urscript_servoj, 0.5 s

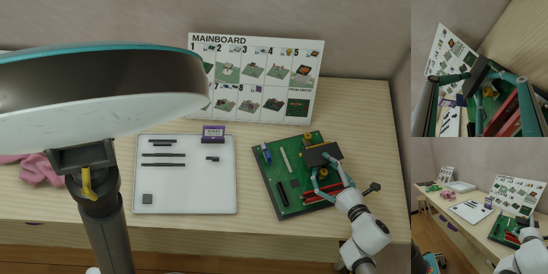R joints 122 102 -147 112 20 10 -132, 594 -440 84, 84 41 -35, -32 -16 -94, 47, tips 0 -30 199, 26 15 199, -26 15 199. Torso joints 279. Base. Camera -145 -156 1472, 48 6 -88, 17 -98 3
servoj([2.1210, 1.7716, -2.5733, 1.9465, 0.3475, 0.1798, -2.3051])
rq_move(186)
set_thumb([0.000, -0.030, 0.199])
set_index([0.026, 0.015, 0.199])
set_middle([-0.026, 0.015, 0.199])
set_torso([0.279])
set_base([0.000, 0.000, 0.0000])

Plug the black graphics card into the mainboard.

servoj([2.1211, 1.7719, -2.5727, 1.9475, 0.3479, 0.1781, -2.3049])
rq_move(208)
set_thumb([0.000, -0.022, 0.199])
set_index([0.018, 0.011, 0.199])
set_middle([-0.019, 0.011, 0.199])
set_base([0.000, 0.000, -0.0001])
